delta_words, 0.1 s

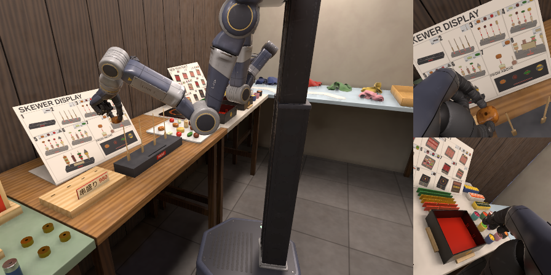R 254 243 1505, -9 94 33, -25 -34 91, 96, tips 15 -12 123, 21 106 124, 4 106 125, -13 107 122, -28 104 102. L -319 271 835, 14 95 27, 89 0 -45, 11, tips 15 -29 124, 15 -65 125, 7 -45 63, -10 -42 56, -22 -42 51. Base. Camera 497, 0 39 92, 100 1 0

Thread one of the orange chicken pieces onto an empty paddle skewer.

R right 0t500500500 L right 1 down 1 away 3 tipaway 0 close 11t501489497i501510498m500500500r500500500l500500500 B500500500
